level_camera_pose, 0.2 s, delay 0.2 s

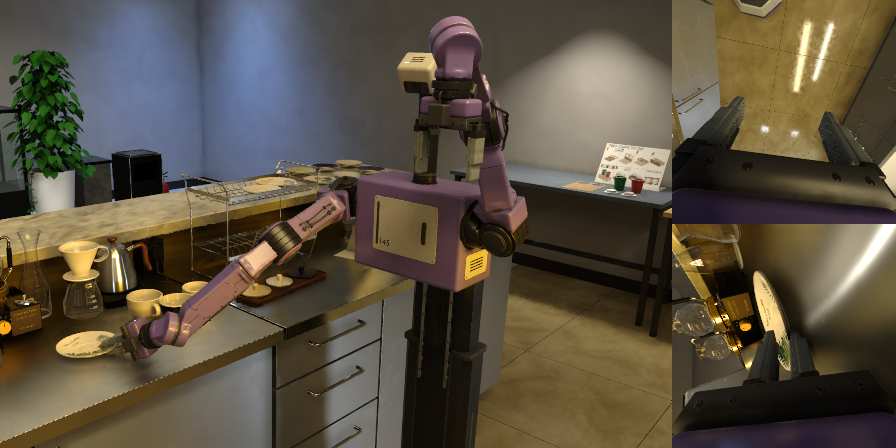R -563 750 1525, -88 38 29, 36 92 -12, 18. L 197 192 1107, 0 100 0, 75 0 -67, 94. Base. Camera 773, 1 26 97, 100 -3 0
R359688631412538529536592488018 L549548527500600500575500433094 B500500500

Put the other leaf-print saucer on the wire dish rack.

R359688631412538529536593488000
